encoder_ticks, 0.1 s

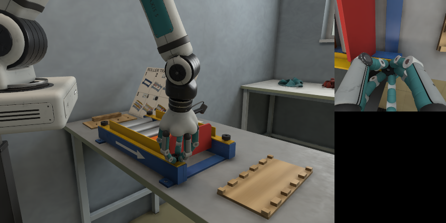R joints 12 28 131 27 26 79, 435 -31 84, 0 20 -98, -43 -88 -18, 19, tips 0 -20 142, 15 -9 145, 13 6 144, -7 16 145, -22 3 147. Torso joints 732. Base. Camera 251 -632 378, 25 94 -26, 97 -26 -2
2187,2364,3538,2350,2346,2945,19,0,-20,142,15,-9,145,13,6,144,-7,16,145,-22,3,147,732,0,0,2048

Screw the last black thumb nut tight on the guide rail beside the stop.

2187,2364,3538,2350,2347,2947,4,0,-9,136,-2,14,129,-14,3,131,-7,-13,129,13,-15,127,732,0,0,2048
